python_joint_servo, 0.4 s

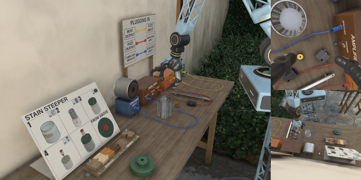R joints 10 26 -12 133 22 7 -2, 551 -196 187, 22 -13 -97, 74 -63 25, 75, tips 0 -51 176, 30 125 157, 0 48 178, -30 124 157. Torso joints 649. Camera 452 1069 690, 21 -89 -40, -97 -22 -3
arm.servo_j([0.178, 0.458, -0.204, 2.330, 0.387, 0.118, -0.033])
arm.gripper.move(0.075)
arm.move_thumb(0.000, -0.051, 0.176)
arm.move_index(0.030, 0.125, 0.157)
arm.move_middle(0.000, 0.048, 0.178)
arm.move_ring(-0.030, 0.124, 0.157)
torso.move(0.649)

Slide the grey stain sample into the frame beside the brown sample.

arm.servo_j([0.181, 0.620, -0.354, 2.166, 0.528, 0.332, 0.222])
arm.gripper.move(0.076)
arm.move_thumb(0.000, -0.050, 0.176)
arm.move_ring(-0.030, 0.125, 0.157)
